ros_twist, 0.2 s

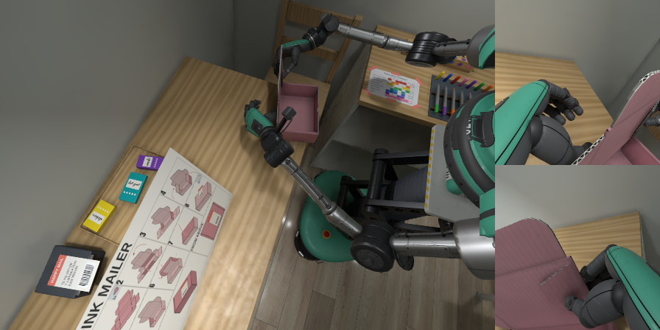R 566 -192 941, -1 86 -50, 100 1 -2, 0, tips 17 35 123, 22 50 126, 2 50 126, -13 52 121, -27 49 109. L 568 -36 942, -5 -85 -52, -100 8 -4, 41, tips 15 -19 124, 20 -75 126, 4 -75 125, -13 -75 121, -27 -77 109. Base. Camera 472 417 1570, 11 -36 -93, -93 -36 2

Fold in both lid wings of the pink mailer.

right_twist: {linear: {x: 0.000, y: 0.000, z: 0.000}, angular: {x: 0.00, y: 0.00, z: 0.00}}
right_gripper: {position: 0.000}
right_thumb: {thumb_x: 0.000, thumb_y: 0.000, thumb_z: 0.000}
right_index: {index_x: 0.000, index_y: 0.000, index_z: 0.000}
right_middle: {middle_x: 0.000, middle_y: 0.000, middle_z: 0.000}
right_ring: {ring_x: 0.000, ring_y: 0.000, ring_z: 0.000}
right_little: {little_x: 0.000, little_y: 0.000, little_z: 0.000}
left_twist: {linear: {x: -0.046, y: -0.010, z: -0.001}, angular: {x: 0.03, y: 0.01, z: 0.24}}
left_gripper: {position: 0.034}
left_thumb: {thumb_x: -0.008, thumb_y: -0.031, thumb_z: -0.001}
left_index: {index_x: 0.005, index_y: 0.033, index_z: 0.000}
left_middle: {middle_x: 0.000, middle_y: 0.025, middle_z: 0.000}
left_ring: {ring_x: 0.000, ring_y: 0.028, ring_z: 0.000}
left_little: {little_x: 0.000, little_y: 0.022, little_z: -0.002}
cmd_vel: {linear: {x: 0.000, y: 0.000}, angular: {z: 0.00}}
